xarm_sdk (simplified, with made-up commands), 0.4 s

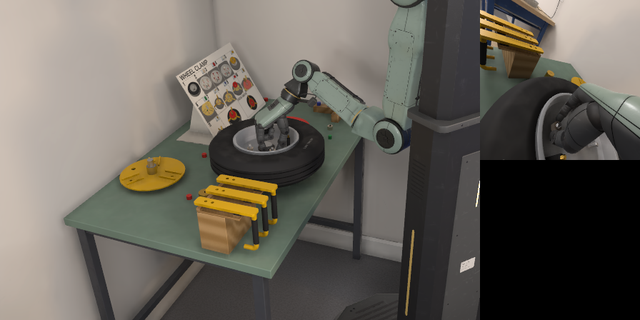R 432 227 850, 0 0 -100, 25 97 0, 10, tips 20 36 149, 22 76 150, 9 54 83, -14 51 75. Base. Camera -956 907 1647, 82 -33 -47, -42 -91 -8
arm.set_servo_cartesian([432.2, 227.2, 849.9, 179.8, -0.1, 165.6])
arm.set_gripper_position(75)
arm.move_thumb(20.2, 35.6, 148.6)
arm.move_index(22.0, 76.0, 149.9)
arm.move_middle(8.5, 53.8, 83.2)
arm.move_ring(-14.1, 50.6, 75.0)
base.move(0.0, 0.0, 0.0)

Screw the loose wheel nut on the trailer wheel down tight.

arm.set_gripper_position(0)
arm.move_thumb(4.2, 43.8, 148.7)
arm.move_index(36.4, 68.5, 150.1)
arm.move_middle(8.5, 53.7, 82.5)
arm.move_ring(-14.1, 50.6, 74.2)
